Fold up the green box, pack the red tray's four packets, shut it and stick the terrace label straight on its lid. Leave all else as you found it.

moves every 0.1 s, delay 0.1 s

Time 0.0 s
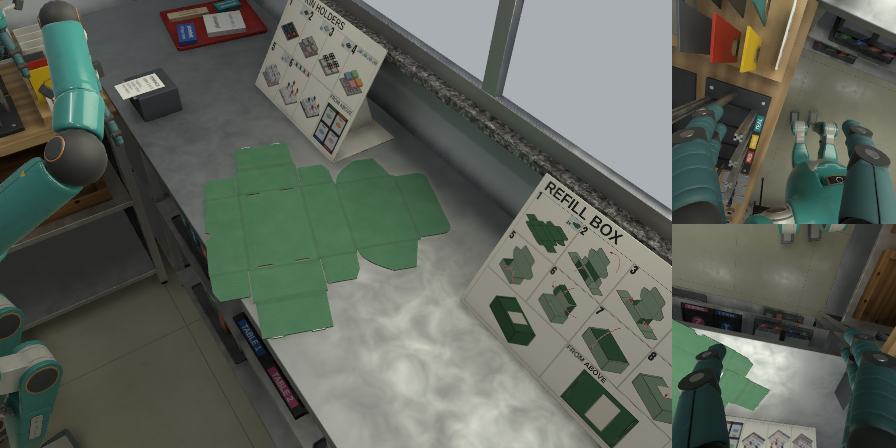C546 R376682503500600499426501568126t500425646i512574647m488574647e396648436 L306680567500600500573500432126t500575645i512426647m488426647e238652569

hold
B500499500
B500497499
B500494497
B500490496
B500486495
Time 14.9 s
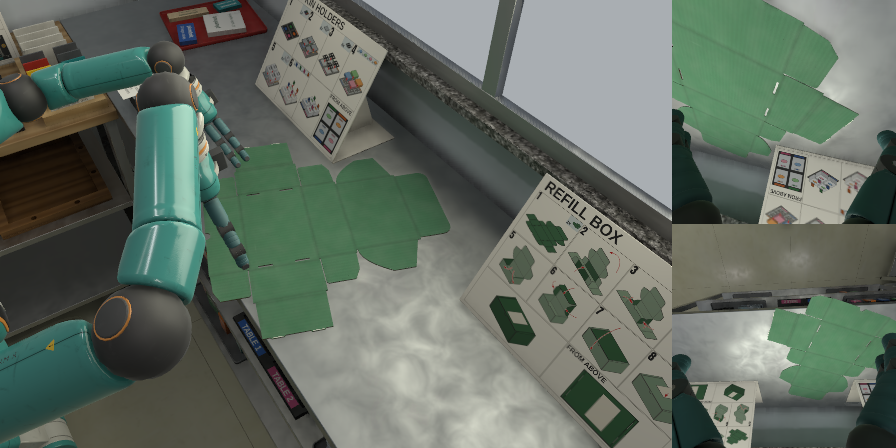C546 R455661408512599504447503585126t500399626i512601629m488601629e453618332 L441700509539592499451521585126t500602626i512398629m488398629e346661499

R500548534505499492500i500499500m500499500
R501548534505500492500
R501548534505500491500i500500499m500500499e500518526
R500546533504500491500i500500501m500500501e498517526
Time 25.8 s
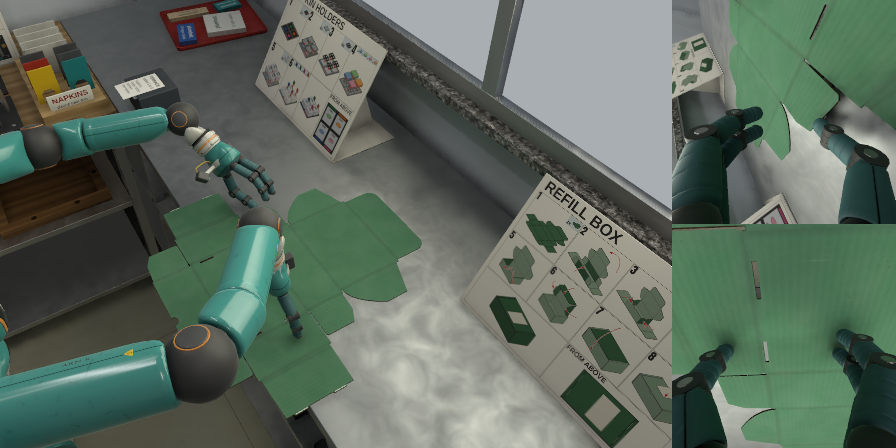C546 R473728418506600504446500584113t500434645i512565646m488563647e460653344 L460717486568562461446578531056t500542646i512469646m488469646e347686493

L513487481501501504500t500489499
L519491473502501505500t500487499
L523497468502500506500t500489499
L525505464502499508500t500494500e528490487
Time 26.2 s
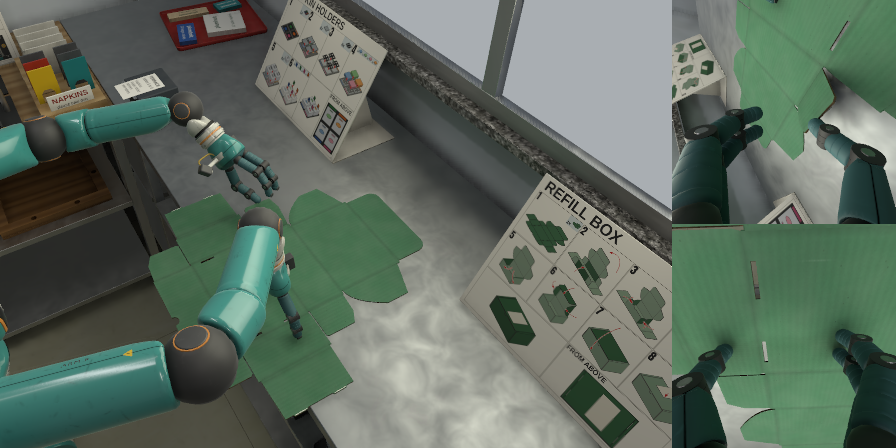C546 R473728418506600504446499584114t500433644i512564646m488563647e460653344 L463710481564567463443574535047t500533645i512469646m488469646e352681492

R500516499 L526514464503497508500t500501501e529492485
L524512471503494507500t500501501
L519517474503493507500t500502500
L515516482503494506500t500503501
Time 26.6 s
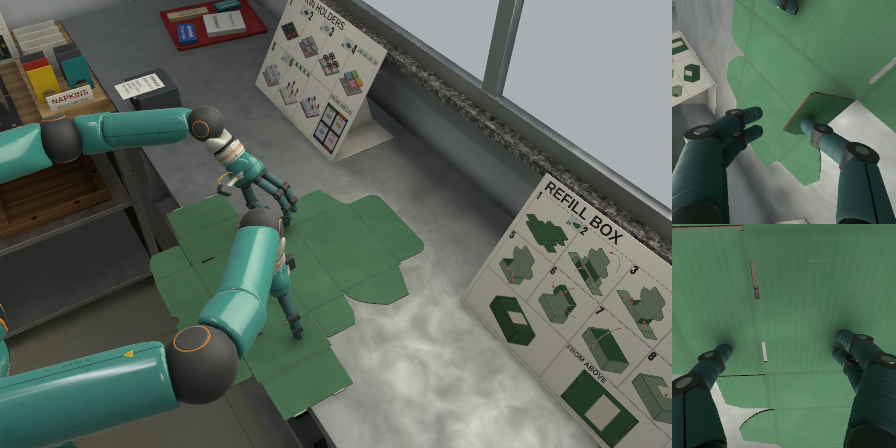C546 R473729418506600504446499584114t500433644i512565646m488563647e460653344 L473713467558575469433566535042t500528645i512469646m488469646e365677486

L509513490502496504500t500503500
L502502501500499500500t500503500
L494493511498503497500t500503500
L485486523497506494500t500503500
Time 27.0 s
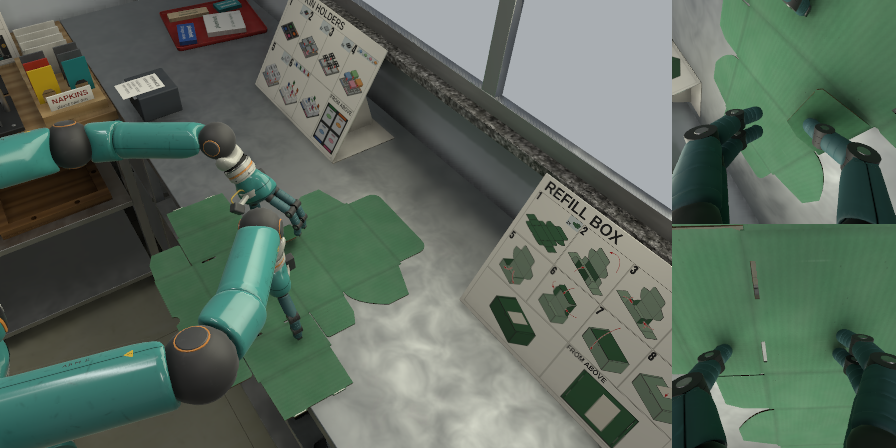C546 R473729418505600504446499584114t500433644i512565646m488563647e460653344 L476717462555579474428561533045t500530645i512469646m488469646e369677482

L477484531496507491500t500503500i500499500
L468486535495504491500
L460488533496501493500t500503500i500497500m500497500
L452490526498497496500t500502500e443499525
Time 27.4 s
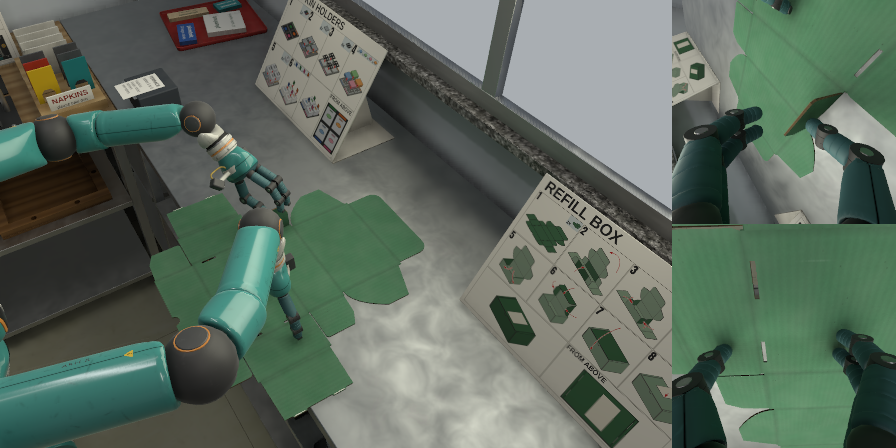C546 R473729418505600504446499584114t500433644i512564646m488563647e460653344 L466710473561571466438570534048t500534645i512468646m488469646e356679491

L450491517499495498500e441494522
Re499503503 L467495508499497499500e461495512
L489500503499499500500
hold
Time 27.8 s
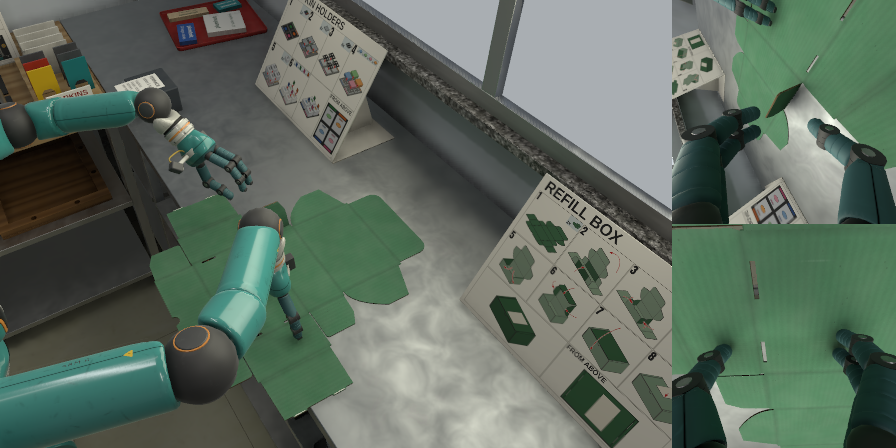C546 R473729418506600505446499584115t500432644i512564646m488563647e460653344 L447706481567567468440574530052t500535645i512466646m488466646e335678499

hold
L502501501
hold
L503502501
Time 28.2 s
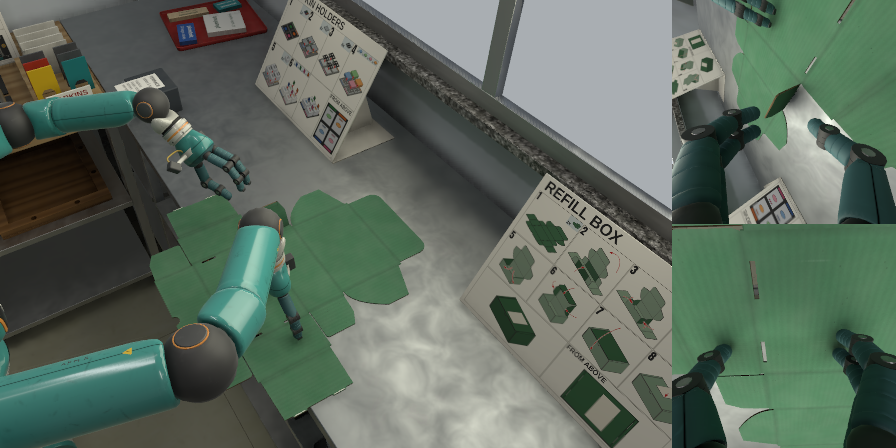C546 R473729418505600505446499584115t500432644i512564646m488563647e460652344 L447706481566567468440574530052t500535645i512466646m488466646e334678499

L504502502
L503502502
hold
hold
